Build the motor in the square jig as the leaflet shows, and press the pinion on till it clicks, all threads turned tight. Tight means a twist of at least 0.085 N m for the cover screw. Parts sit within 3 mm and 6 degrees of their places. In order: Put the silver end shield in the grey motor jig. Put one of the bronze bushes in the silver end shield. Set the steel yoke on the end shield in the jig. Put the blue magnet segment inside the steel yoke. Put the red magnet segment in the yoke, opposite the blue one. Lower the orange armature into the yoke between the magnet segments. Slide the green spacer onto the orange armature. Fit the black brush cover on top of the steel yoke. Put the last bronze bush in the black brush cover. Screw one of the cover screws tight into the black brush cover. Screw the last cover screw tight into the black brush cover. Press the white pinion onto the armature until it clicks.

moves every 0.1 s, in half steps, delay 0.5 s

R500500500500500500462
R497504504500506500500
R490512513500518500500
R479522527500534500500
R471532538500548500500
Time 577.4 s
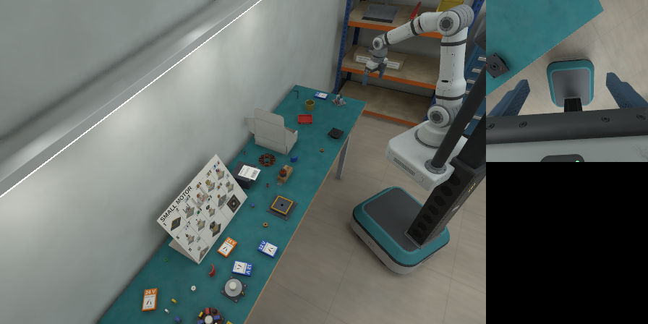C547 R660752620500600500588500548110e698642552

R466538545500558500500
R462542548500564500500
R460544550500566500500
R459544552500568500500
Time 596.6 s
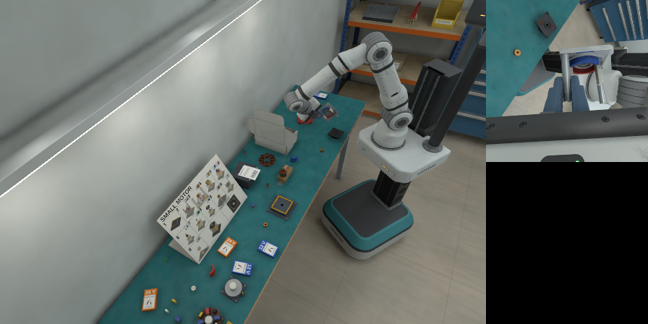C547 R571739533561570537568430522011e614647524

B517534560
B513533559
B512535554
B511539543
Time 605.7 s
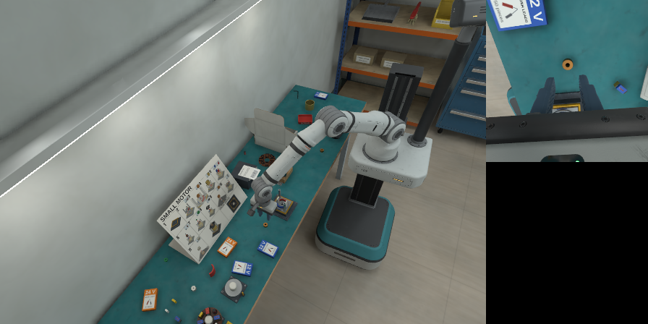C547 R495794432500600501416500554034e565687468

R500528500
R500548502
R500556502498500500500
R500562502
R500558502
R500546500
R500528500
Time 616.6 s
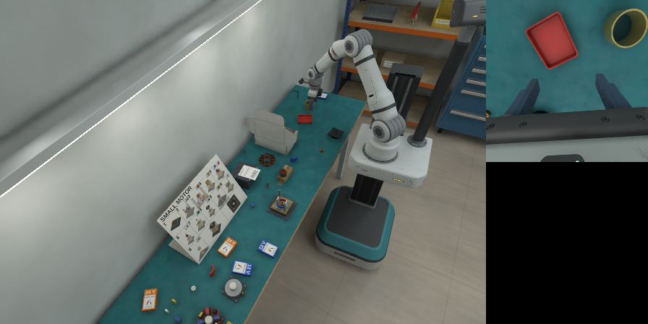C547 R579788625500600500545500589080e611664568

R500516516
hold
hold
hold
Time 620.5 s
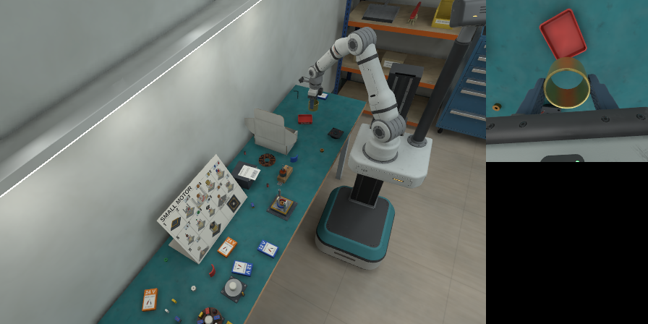C547 R578782614499600500545500589059e612658560

R485496389
R485494387
R483494387
R479494388
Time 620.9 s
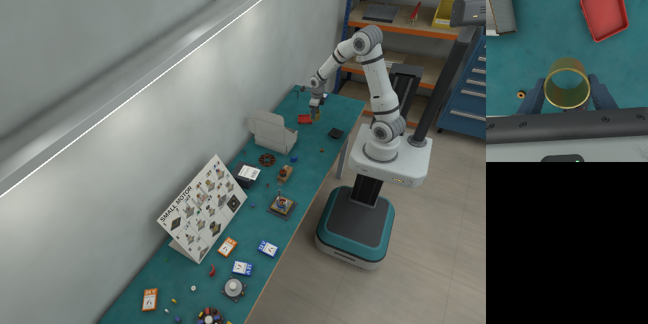C547 R577781590499600501545500589059e613650547

R475496390
R469496391
R465494392
R459494392
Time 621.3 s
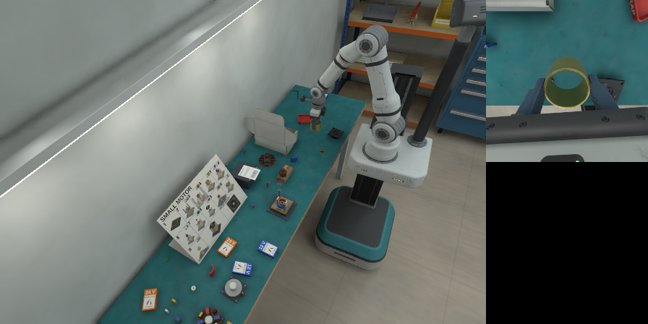C547 R574781567499600501545500589059e613645534

R456494395
R452496396
R448496398
R444496399
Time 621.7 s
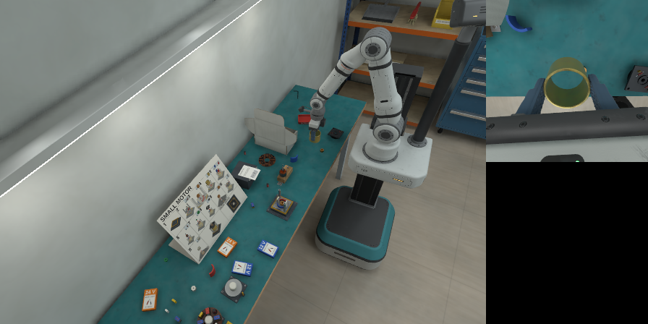C547 R568780544500600501546500589059e613643523

R440494401
R438496401
R436496402
R435496404
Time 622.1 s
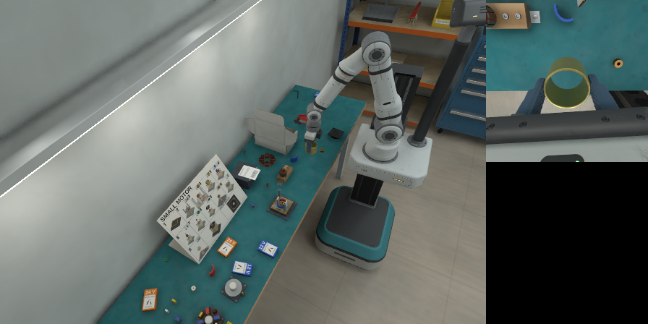C547 R560779522499600501546500589059e610643514

R433496404
R433496406
R431498406
R431500406
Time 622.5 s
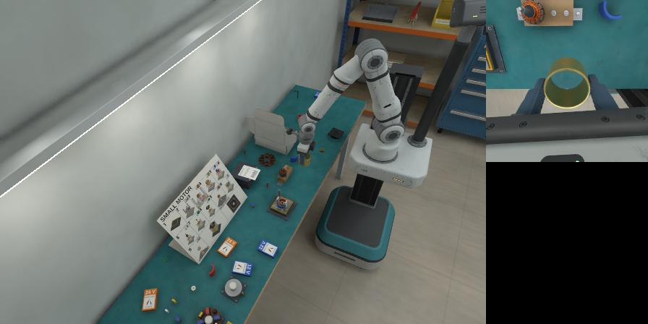C547 R548779502500600500545500589059e604645506

R433502406
R438506414
R445510425
R461514447
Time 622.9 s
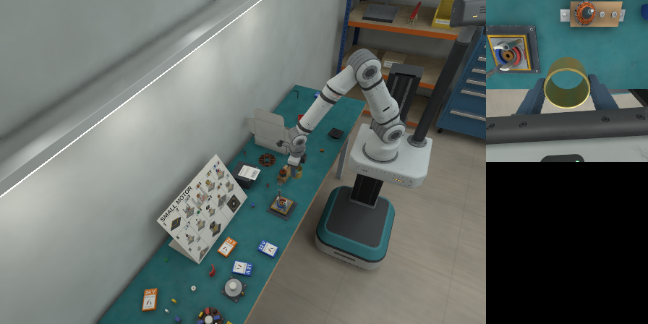C547 R535778482500600500545500589059e596649497

R475516467
R490510485
hold
hold
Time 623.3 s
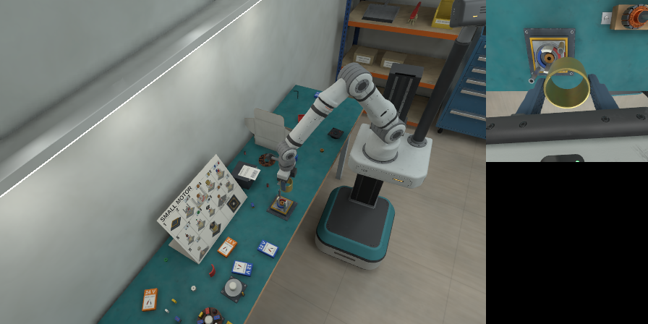C547 R522779464500600500545500589059e587656488

hold
hold
R498514500
R498528500
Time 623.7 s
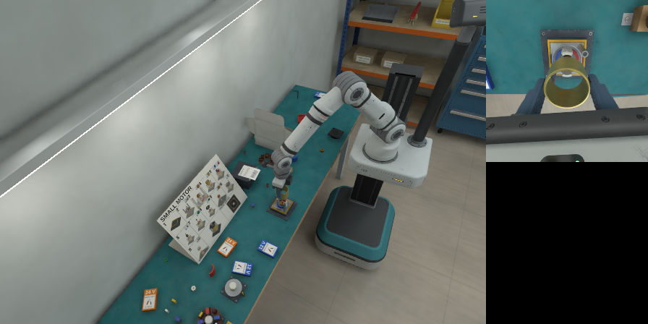C547 R517782457500600500545500589059e582661483

R500538500
R502538502
R502538502
R500538500
R500542500
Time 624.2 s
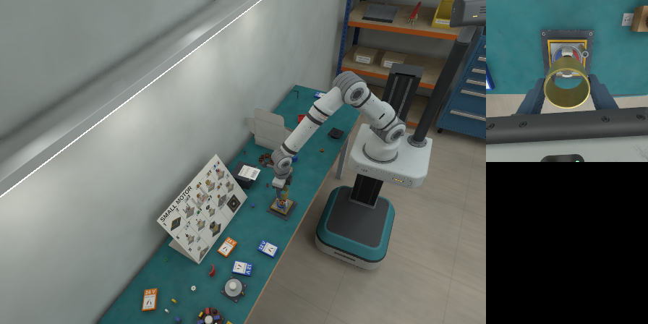C547 R517783457499600500545501589059e581662483

R500542500
R500538502
R500530500
R502516500
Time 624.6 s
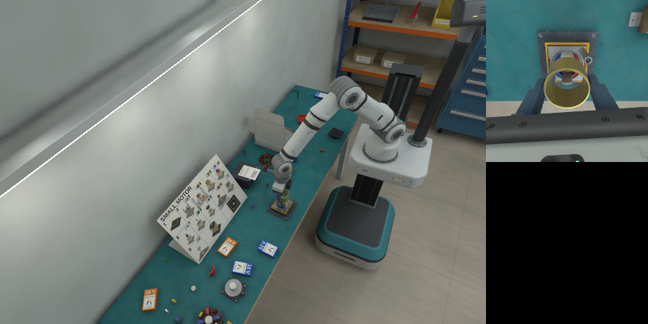C547 R517791457499600500545501589059e577666482

hold
hold
R500502500500500500511
hold
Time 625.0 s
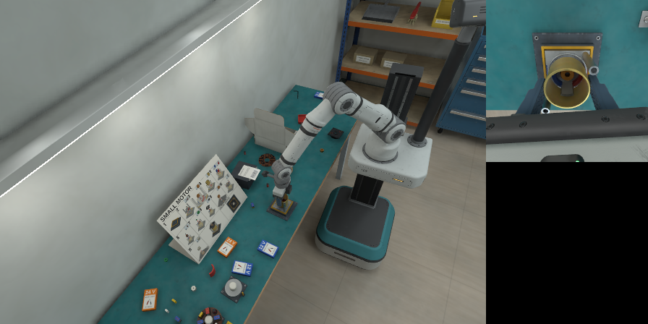C547 R517800457500600500545500589059e573670480

hold
hold
hold
hold
R500480500
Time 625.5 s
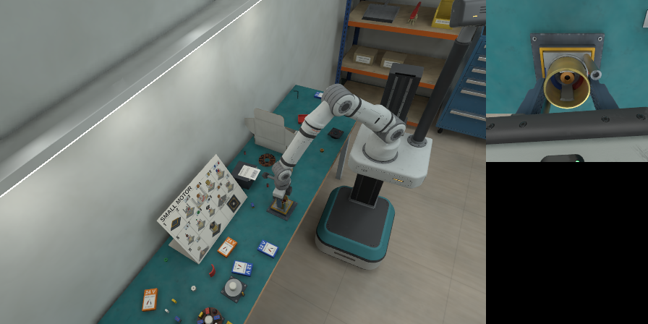C547 R517802457499600500545501589059e572672480

R500460500
R500440502500498500500
R503434506502494500500
R508444513506482501500
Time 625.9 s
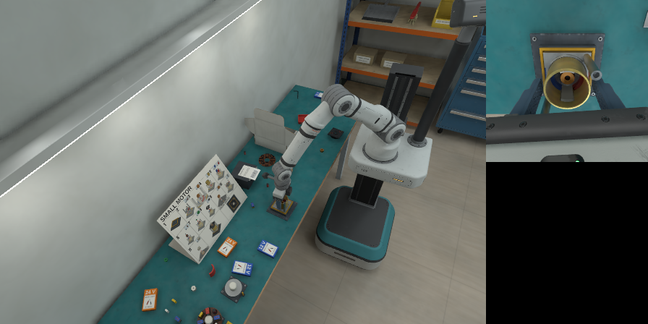C547 R517802457499600500545501589070e572672480

R517460524510468503500
R525474535517452504500
R530480542519442506492
R532484544523438503500
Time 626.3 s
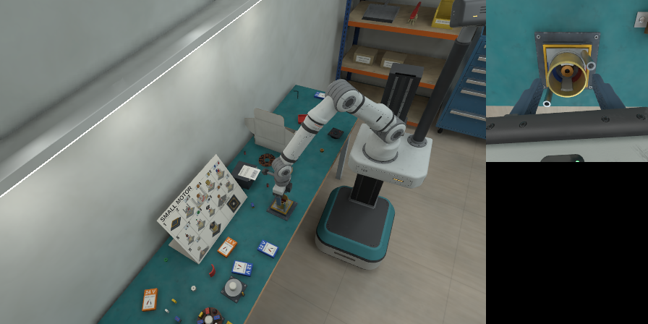C547 R517793458499600500545501590070e575668481

R532488546524436501500
R532492546526436498500
R532494546526438497500
R532494546527438492500
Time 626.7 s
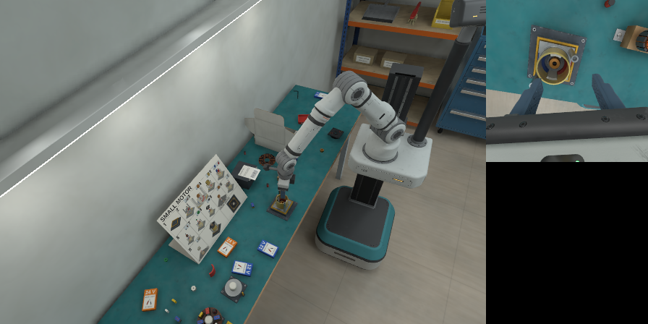C547 R521785463496600508520493598070e582661483

R532496546527438490500
R532496546529440490500
R532496546531442488500
R532498546532442486500
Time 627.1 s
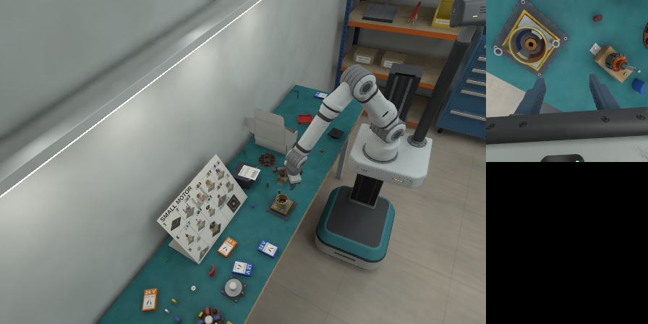C547 R528783473488597521475476594062e589656484

R532498546532442484500
R533500548532444482500
R531500550534446479500
R529504553536446479500
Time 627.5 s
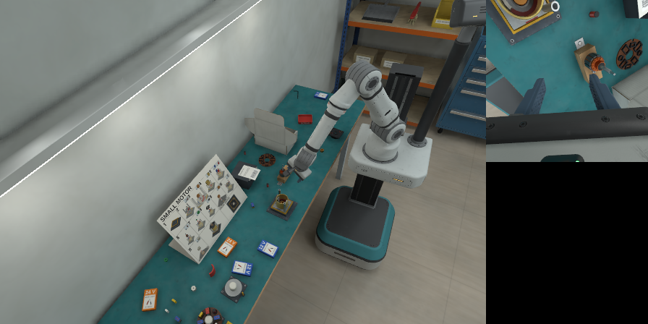C547 R534782482482592534436463568062e593653485

R528506555535448477500
R528510559537450475500
R525516563537450473500
R518526570536454471500
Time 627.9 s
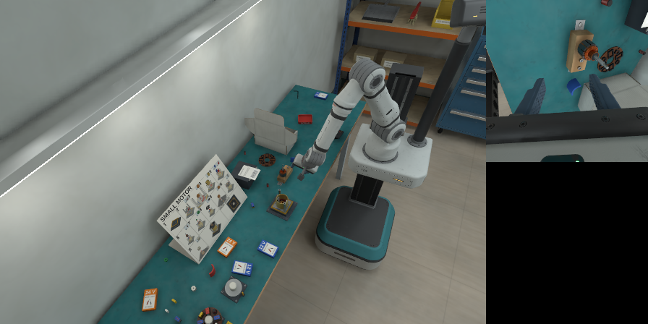C547 R541782492477586546411462526062e596651485

R510536577535460473500
R496548575524474483500
R485554565513486490500
R482546547
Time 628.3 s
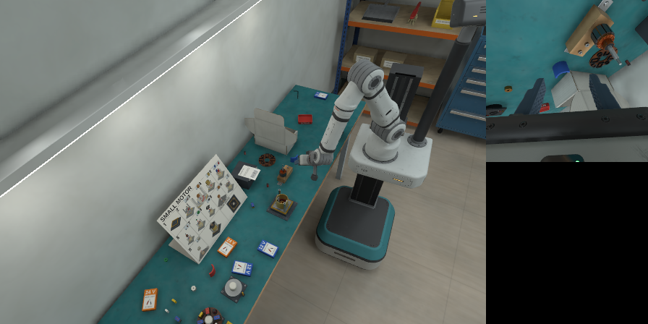C547 R547784504471577557404477483062e595652485

R486532530
R494514515
R499504504
hold
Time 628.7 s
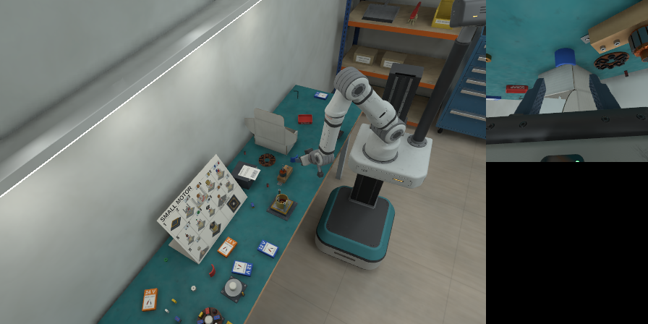C547 R548792519468569565410499457062e584659486

hold
R495506509500504500500
R491516519500508502500
R482532535500510502500
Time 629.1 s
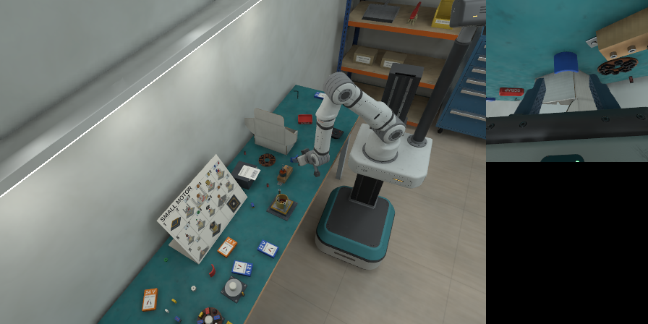C547 R546798525468569565410500456062e575666490

R480544543502508500500
R482544543
R485538536
R490528530
R491522523
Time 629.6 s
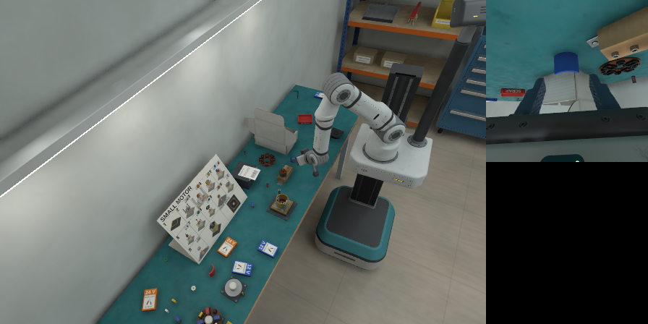C547 R545800527469569566409500458062e573667491

hold
R498504502
hold
R500500500500500500473
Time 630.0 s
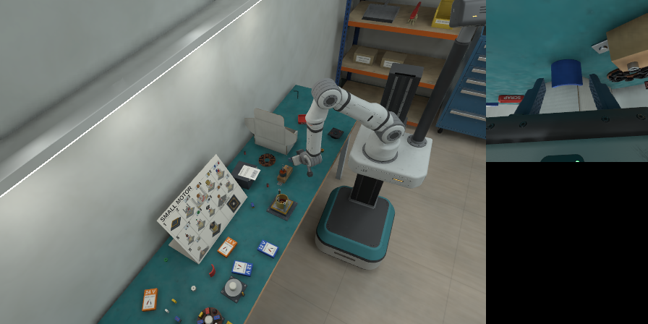C547 R541808535472568568408500462062e564676497

hold
hold
hold
hold
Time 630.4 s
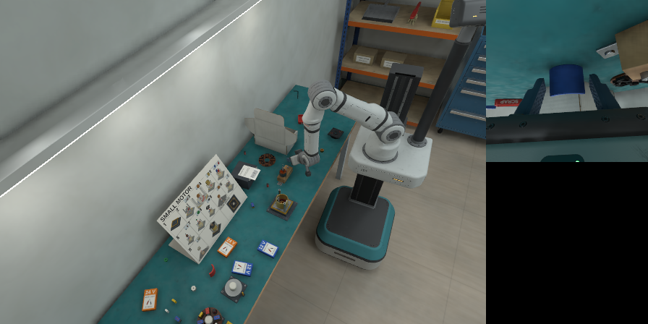C547 R540811538472568568408500462062e562679499

hold
hold
hold
R509488489
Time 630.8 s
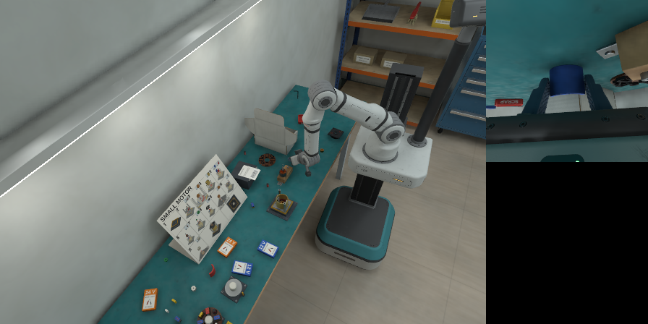C547 R540811538472568568408500462047e562679499

R519478473
R531478449
R541490432
R543500430
R538506440
R525514462
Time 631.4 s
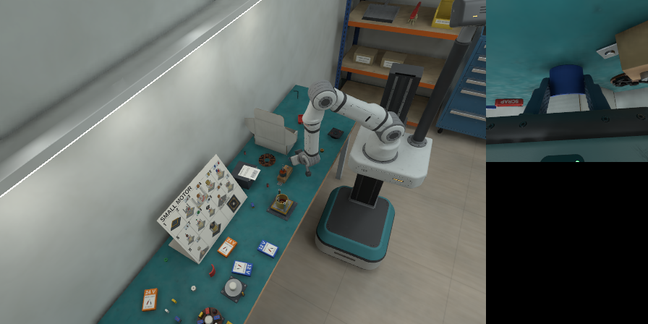C547 R540811537472568568408500462046e562678499

R513520480
R505516491
R502506498
hold
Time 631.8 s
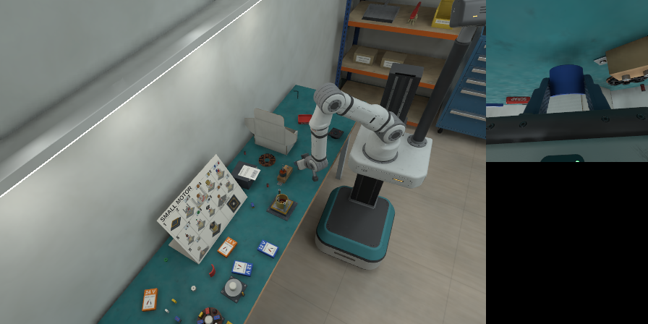C547 R548808525472568568408500461046e566676486

hold
R500500500500500500514
hold
hold
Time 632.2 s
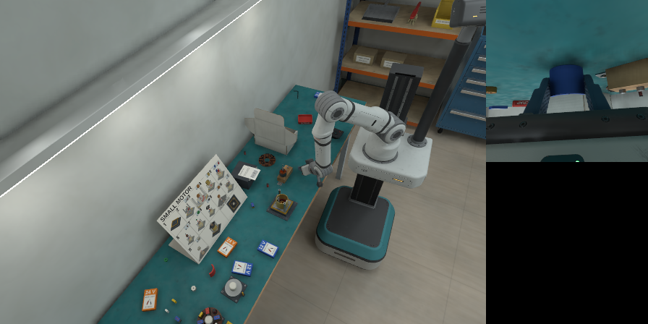C547 R551811519472568568408500462046e566679479

hold
hold
hold
R500480500
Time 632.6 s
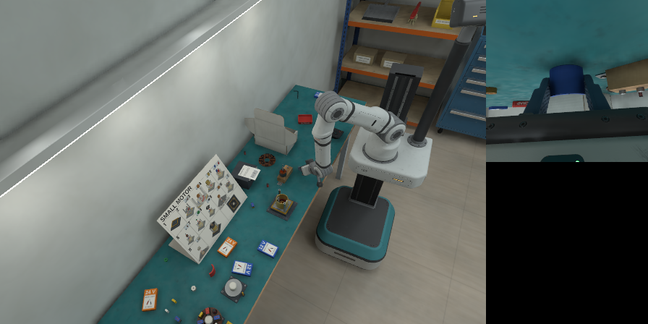C547 R552811519472568568408500462046e566679480

R498458500
R500434500496502503500
R502424500493508505500
R500430500481518511500
R502446498470530518464
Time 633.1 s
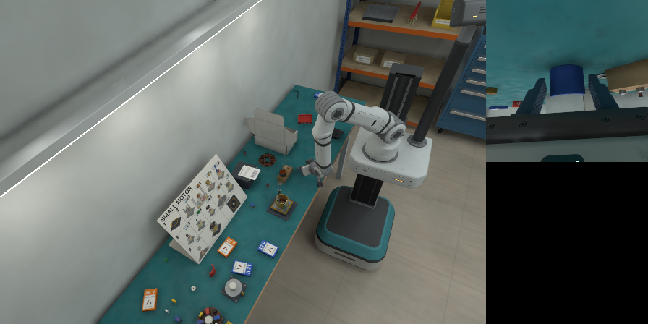C547 R552811519472568568408500462060e566679479

R502462498463540521500
R501474496459546522500
R501484496456550520500
R503490494458554518500
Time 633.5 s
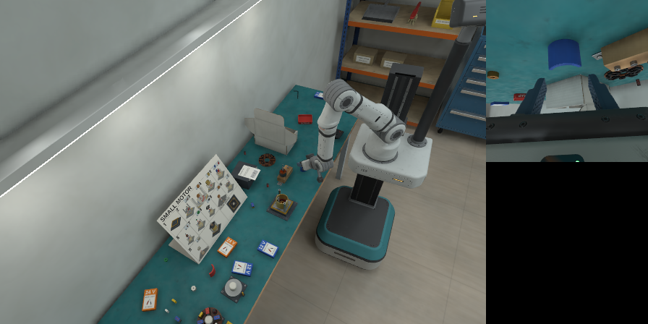C547 R552800519472569567407497464060e576667483

R503494494459556514500
R501498494459556512500
R501500494461558509500
R503500494462558505500
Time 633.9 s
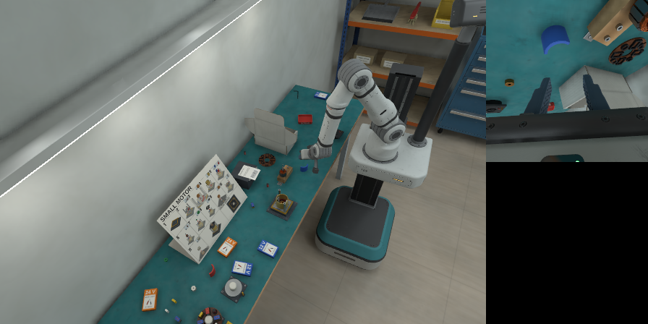C547 R552791519477581554403478492040e589654493

R505502493464560501500
R503506494466560499500
R503510494469558496500
R503514492473552496500
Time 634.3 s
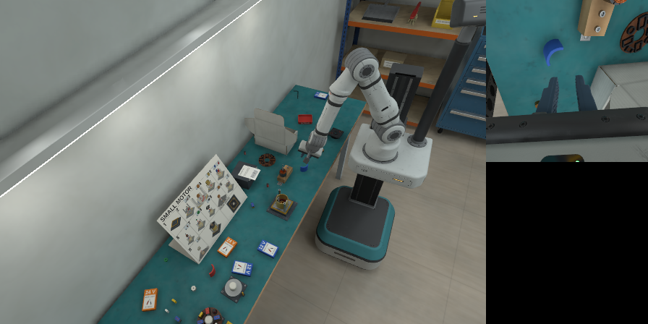C547 R552789517486592535412472537024e595649501

R503520494481538494500
R502524498489524495500
hold
R502506498
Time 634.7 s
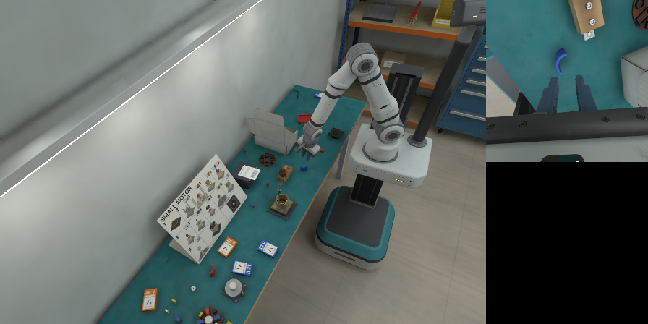C547 R553790516494599515437485576024e597648508

R502500498498500500500
hold
hold
R500514500
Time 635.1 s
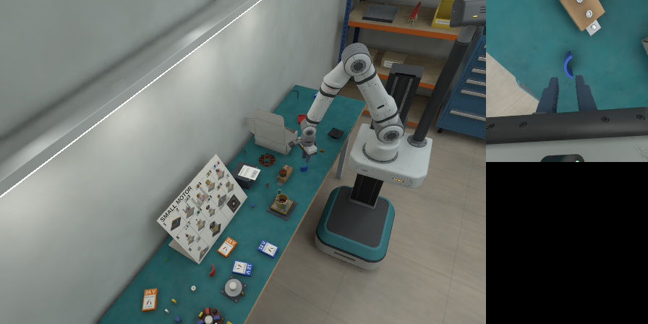C547 R553794515500600502461498592024e592651511

R500530500
R498548500500498500500
R498554500
R502546498
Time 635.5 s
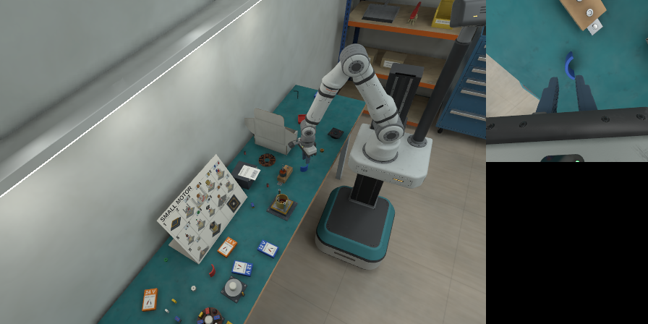C547 R553794515500600500462500592024e592651512

R502532500
R502516500
R500506500
hold
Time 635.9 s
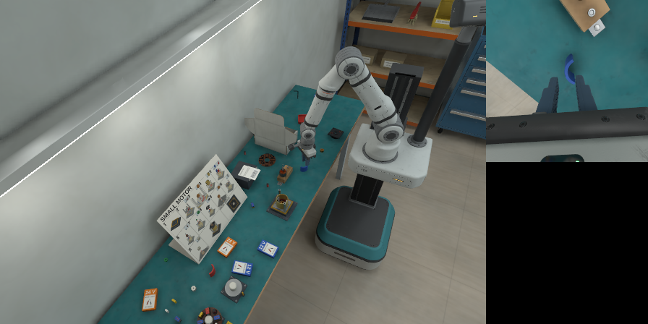C547 R553800515500600500461500592024e586655512

R500500500500500500476
hold
hold
hold
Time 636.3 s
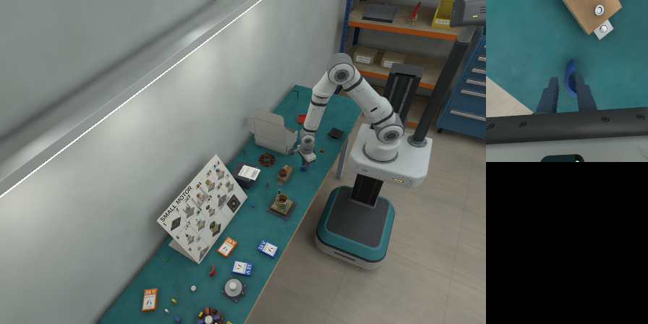C547 R553807515500600500461500592024e579660513

hold
hold
hold
hold
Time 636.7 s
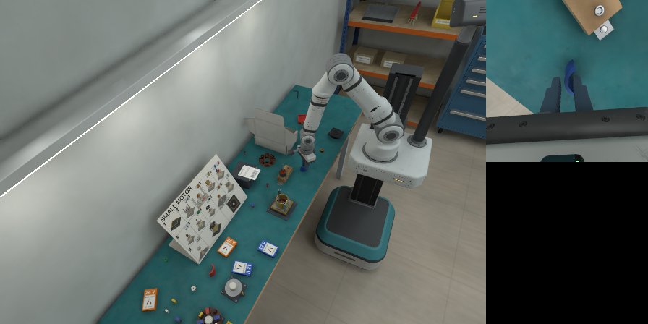C547 R553808515500600500461500592012e579660513

R500480500
R500458500
R497434494500502500500
R492418487500506500500
R478414469500514500500
R467420448500524500500
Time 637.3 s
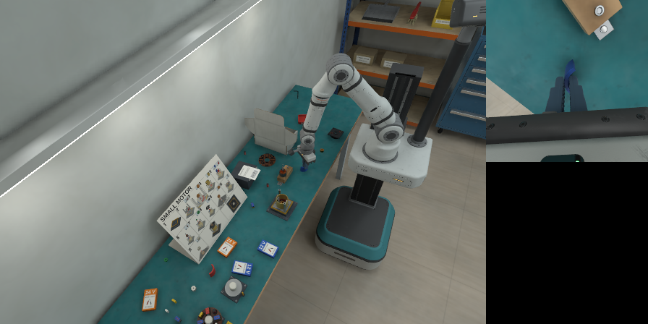C547 R553808515500600500461500592007e579660513

R454438430500532500500
R449454418500536500500
R446470412500536500500
R446482412500538500500
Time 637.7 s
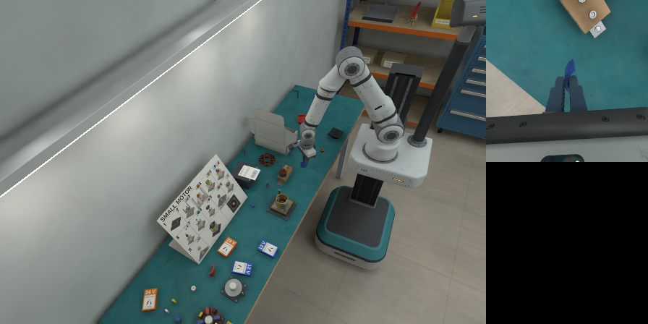C547 R552795514500600500463500593007e590652511

R446490414498538500500
R446494414498538500500
R446496414498538500500
R446498412500538500500
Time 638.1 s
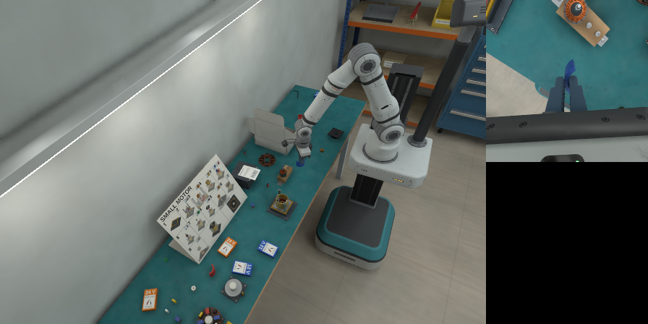C547 R544782500500600501483499599007e598648504

R446498412500538502500
R446500414500538502500
R451504422498536500500
R456508431498530500500
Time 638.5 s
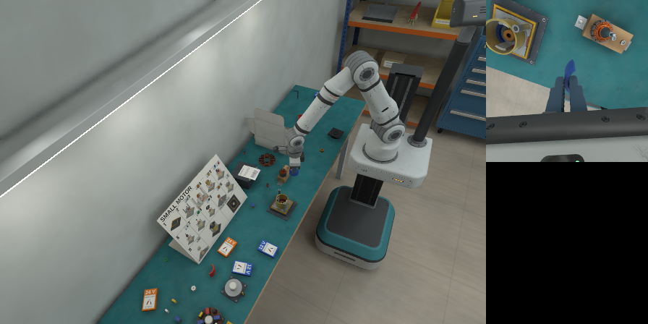C547 R533779482500600501510499600007e593651496

R467512450500522500500
R480514468500514502500
R492510485
R497504496498502500500
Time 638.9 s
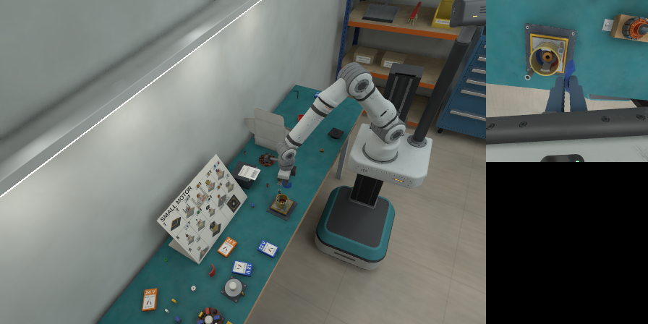C547 R522778464500600501537499593007e586657487

hold
hold
R500514502
R500530502498500502500
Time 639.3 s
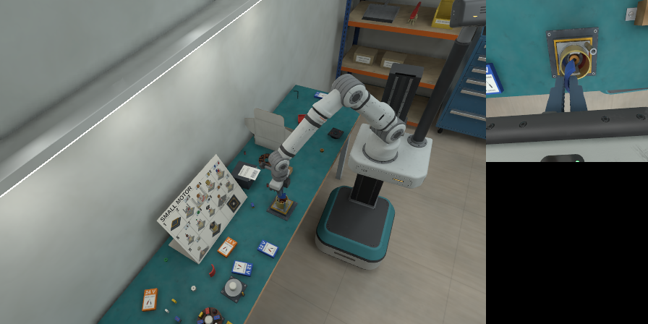C547 R514781453501600501552499585007e580663481

R500538500
R500536498
R500532498
R500530500
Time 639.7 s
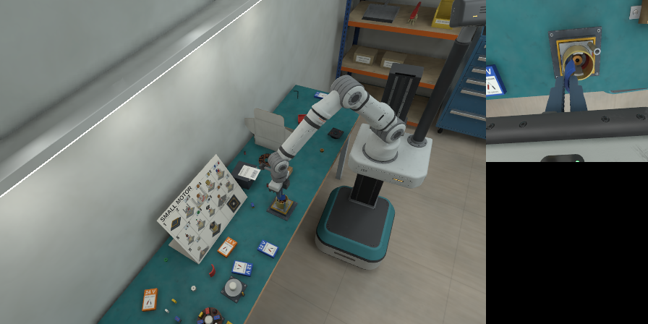C547 R514782453500600500553500585007e580664481

R500532500
R500530500
R500520500
hold
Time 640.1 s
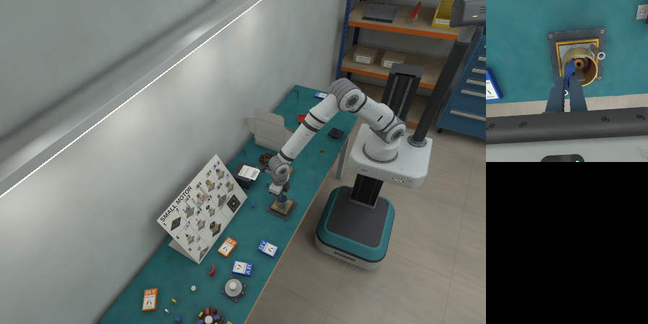C547 R514788453500600499553501585007e577667480

hold
hold
R500500500500500500510
R500500500500500500507
